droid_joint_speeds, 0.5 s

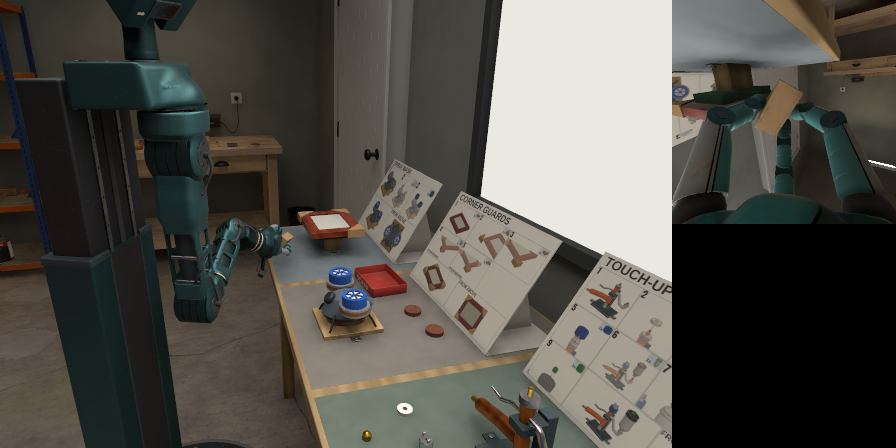R joints -91 -3 119 -39 -73 -30, 153 473 85, 9 96 -26, -81 22 55, 22, tips 0 -33 158, 11 6 152, -11 6 153. Torso joints 611. Base. Camera 507 -848 609, -12 94 -33, 99 13 0

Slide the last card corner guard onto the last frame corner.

[-0.15, 0.00, -0.10, -0.19, -0.12, 0.89, 0.95, 0.000, 0.000, 0.000, 0.000, 0.000, 0.000, 0.000, 0.000, 0.000, 0.000, 0.000, 0.000, 0.000]
